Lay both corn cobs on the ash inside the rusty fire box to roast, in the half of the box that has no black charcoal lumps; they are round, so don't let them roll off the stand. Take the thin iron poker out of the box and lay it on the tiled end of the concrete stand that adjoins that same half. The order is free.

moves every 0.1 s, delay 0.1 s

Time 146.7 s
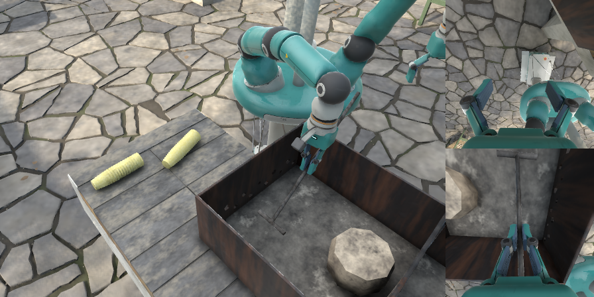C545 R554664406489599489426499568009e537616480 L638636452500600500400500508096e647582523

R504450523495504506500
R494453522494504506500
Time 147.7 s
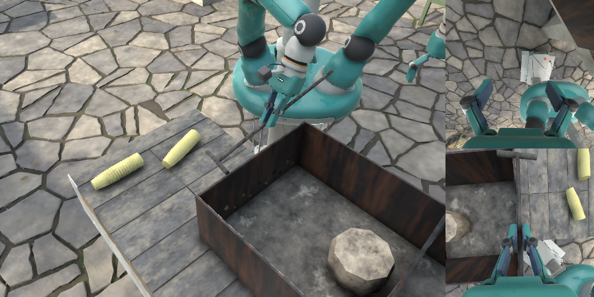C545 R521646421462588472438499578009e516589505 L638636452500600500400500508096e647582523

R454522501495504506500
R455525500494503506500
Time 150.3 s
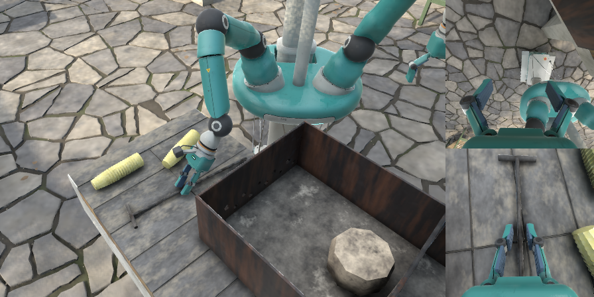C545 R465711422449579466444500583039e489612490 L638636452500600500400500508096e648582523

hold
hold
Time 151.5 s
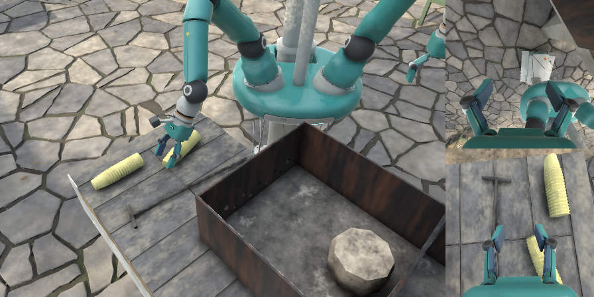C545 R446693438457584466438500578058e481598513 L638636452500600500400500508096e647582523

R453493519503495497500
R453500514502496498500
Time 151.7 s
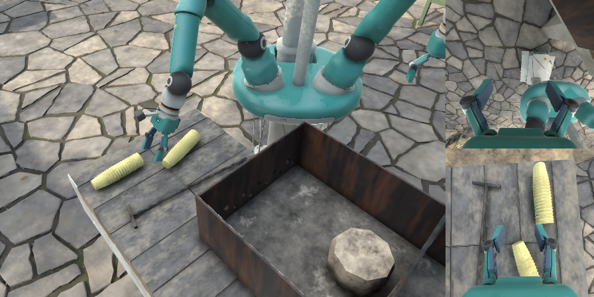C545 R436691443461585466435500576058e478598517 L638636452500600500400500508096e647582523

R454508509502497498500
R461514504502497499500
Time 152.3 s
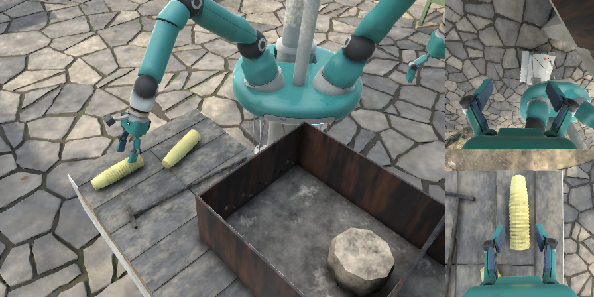C545 R419698445463587467432500573058e470606515 L638636452500600500400500508096e648582523

hold
R501499500
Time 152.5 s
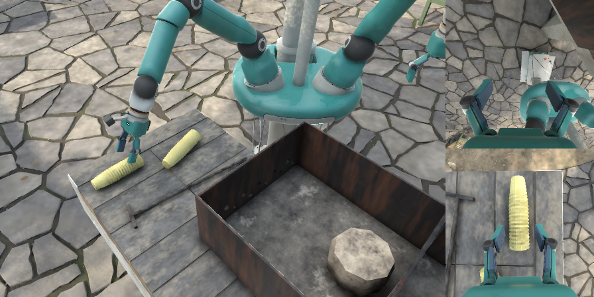C545 R418698445463587466432500573058e470606515 L638636452500600500400500508096e648582523

R498504497500500500512
R494512493
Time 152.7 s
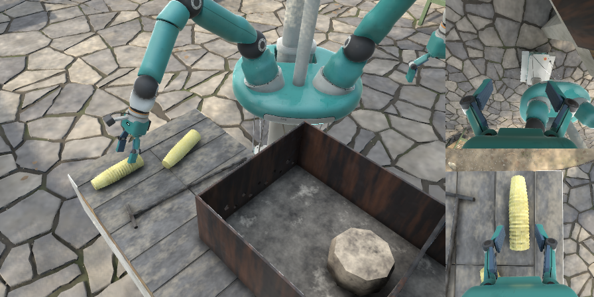C545 R418699444463587466432500573058e470606514 L638636452500600500400500508096e647582523

R491518491500501500500
R490522490
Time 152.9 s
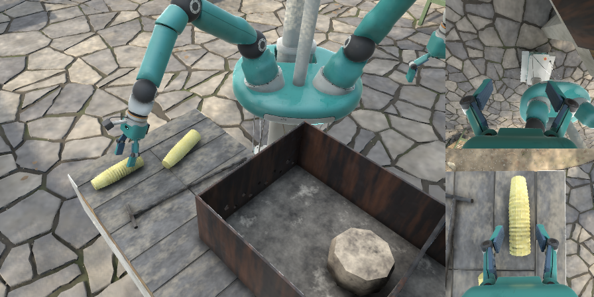C545 R416703442463587467432500574070e468610512 L638636452500600500400500508096e648582523

R491519492
R493514495
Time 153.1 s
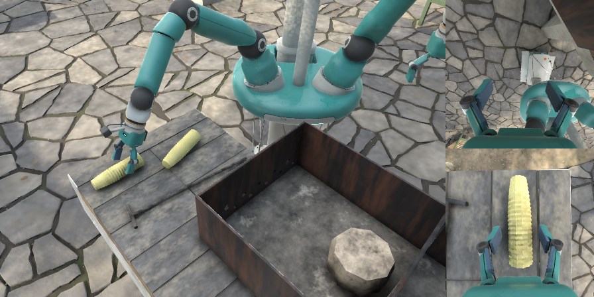C545 R414708440463587467433500574070e466614509 L638636452500600500400500508096e648582523

R496507497
R499502499
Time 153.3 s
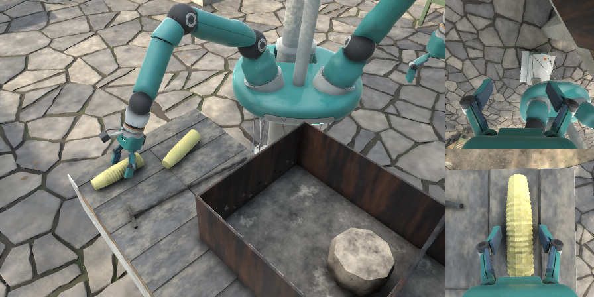C545 R413710439463587467433500574070e465616508 L638636452500600500400500508096e648582523

hold
hold
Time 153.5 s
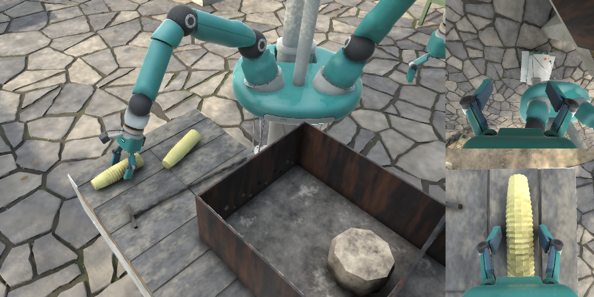C545 R413710439463587467433500574070e465617508 L638636452500600500400500508096e648582523

hold
R500498500500500500470
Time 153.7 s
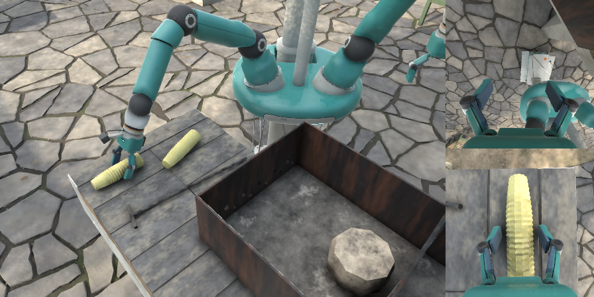C545 R413710439463587467433500574070e465617508 L638636452500600500400500508096e648582523

hold
hold
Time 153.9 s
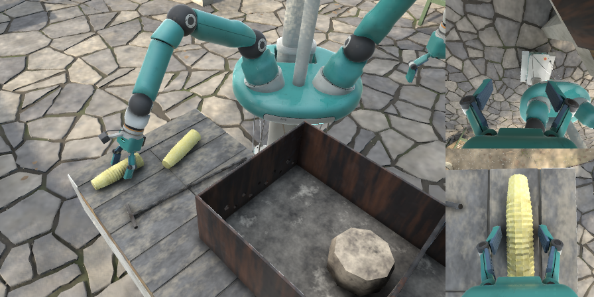C545 R413710439463587467433500574070e466616508 L638636452500600500400500508096e647582523

R500499501
hold
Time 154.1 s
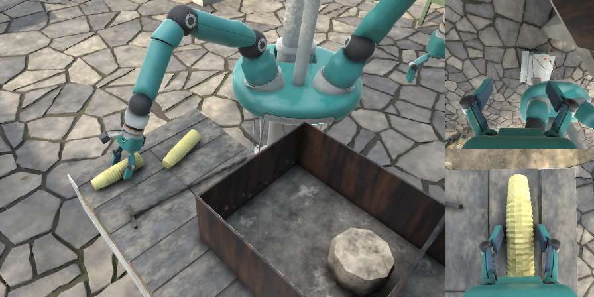C545 R413710439463587467433500574052e466616508 L638636452500600500400500508096e648582523

hold
hold
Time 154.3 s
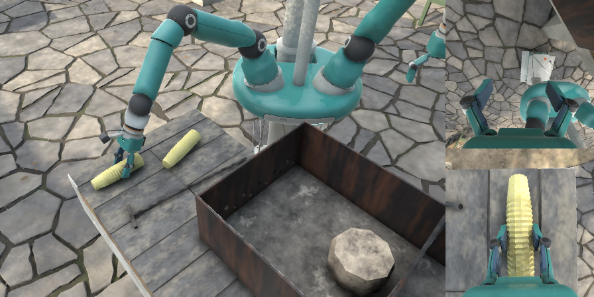C545 R413710439463587467433500574042e465616508 L638636452500600500400500508096e648582523

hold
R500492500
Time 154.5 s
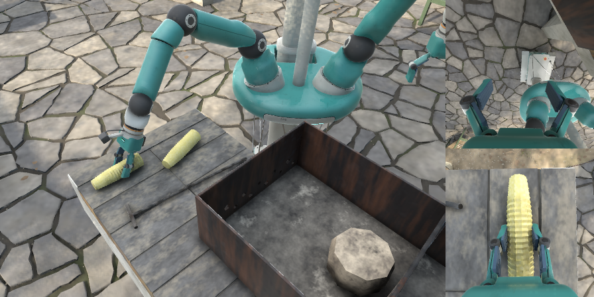C545 R413710439463587467433500574042e465616508 L638636452500600500400500508096e647582523

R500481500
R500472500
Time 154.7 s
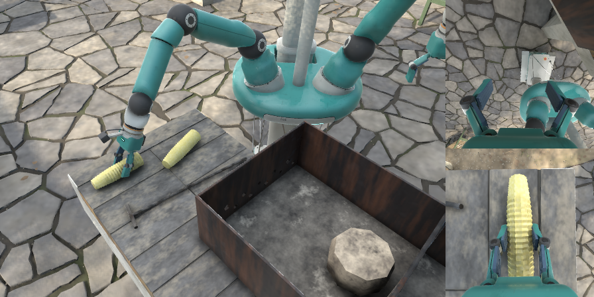C545 R413707439463587467433499574042e466615509 L638636452500600500400500508096e647582523

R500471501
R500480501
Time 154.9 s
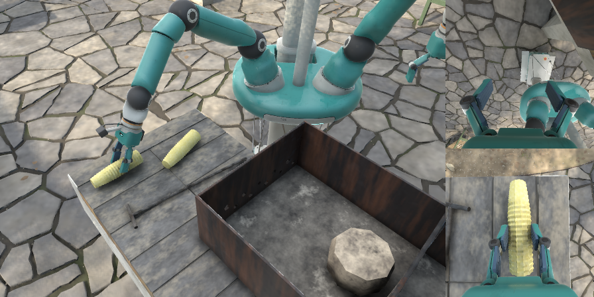C545 R413701439463587467433499574042e468612510 L638636452500600500400500508096e648582523

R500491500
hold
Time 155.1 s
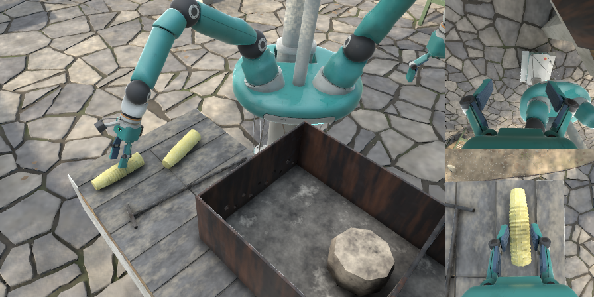C545 R413699439463587467433500574043e468611511 L638636452500600500400500508096e648582523

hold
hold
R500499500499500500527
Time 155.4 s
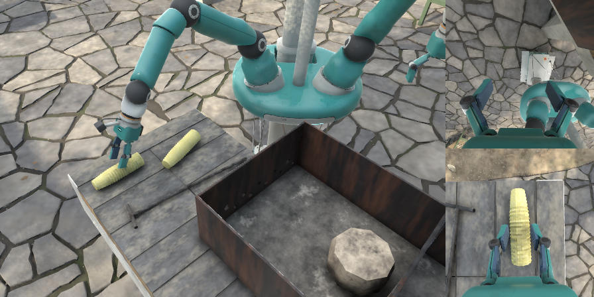C545 R413699439463587467433499574043e468611511 L638636452500600500400500508096e648582523

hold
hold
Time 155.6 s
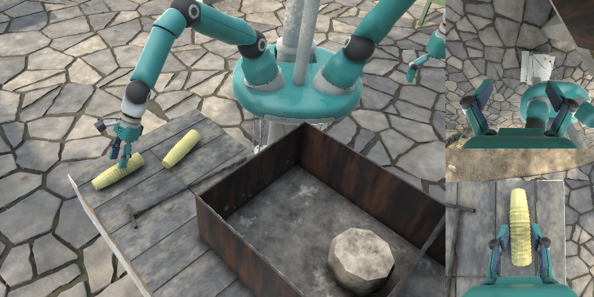C545 R413699439463587466433500574046e468611511 L638636452500600500400500508096e647582523

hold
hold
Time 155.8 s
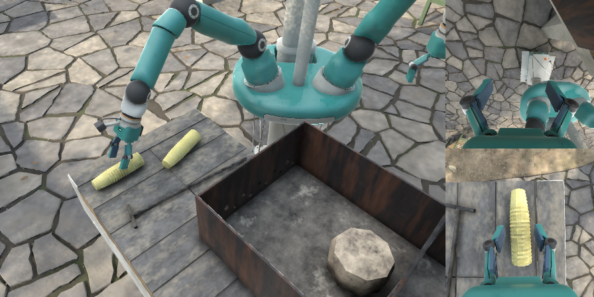C545 R413699439463587466433500574069e468611511 L638636452500600500400500508096e647582523

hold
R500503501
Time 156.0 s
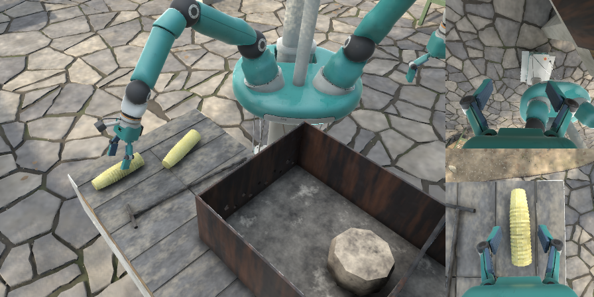C545 R413699439463587466433500574070e468611511 L638636452500600500400500508096e648582523

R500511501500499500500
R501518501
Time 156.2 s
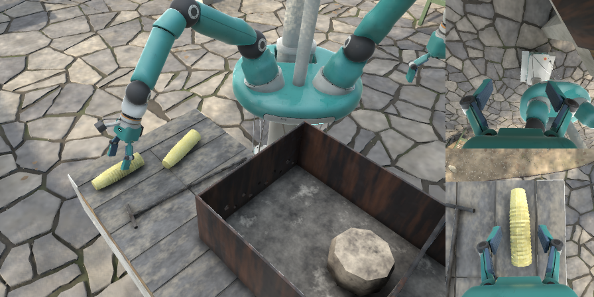C545 R413701439463587466432500574070e467612510 L638636452500600500400500508096e648582523

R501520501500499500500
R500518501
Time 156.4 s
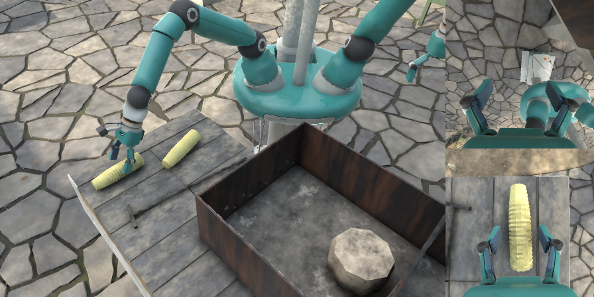C545 R414706439463587466432500573070e466614509 L638636452500600500400500508096e648582523

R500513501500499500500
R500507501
